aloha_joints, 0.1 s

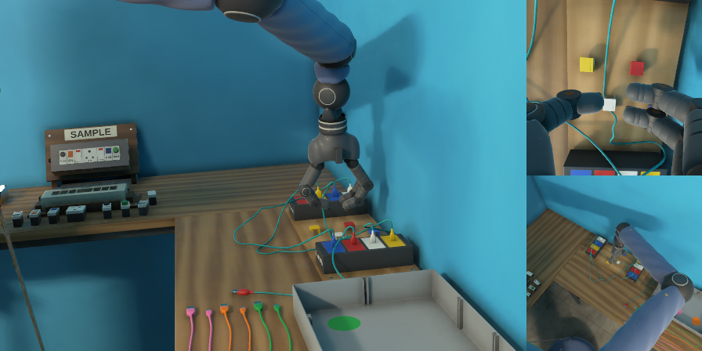R joints 79 24 -102 80 -64 -5 152, 852 -55 79, 5 14 -99, 99 -12 3, 22, tips 0 -23 159, 15 22 160, -15 21 160. Torso joints 867. Base. Camera 340 -1481 537, 23 94 -24, 97 -25 -6
[1.385, 0.419, -1.773, 1.392, -1.122, -0.085, 2.647, 0.15, 0.000, -0.023, 0.159, 0.015, 0.022, 0.160, -0.015, 0.021, 0.160, 0.867, 0.000, 0.000, 0.000]

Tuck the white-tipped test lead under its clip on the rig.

[1.355, 0.419, -1.743, 1.385, -1.072, -0.053, 2.647, 0.15, 0.000, -0.023, 0.159, 0.015, 0.022, 0.160, -0.015, 0.021, 0.160, 0.867, 0.000, 0.000, 0.000]
